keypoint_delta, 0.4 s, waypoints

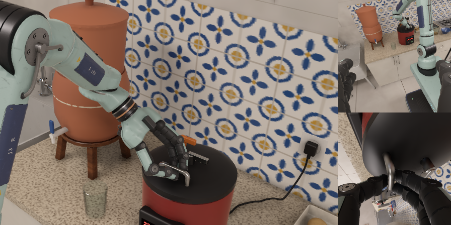R 57 622 855, 68 71 -15, 50 -31 81, 1, tips 0 -21 176, 15 -1 174, -15 5 177. L -771 282 443, 68 48 55, 60 6 -79, 152, tips 0 92 177, 15 -91 178, -15 -91 178. Camera 901, 3 48 88, 100 -6 0

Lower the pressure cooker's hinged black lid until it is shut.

R499505498501499503497502495t500516493i500496498m500485493 L500500500
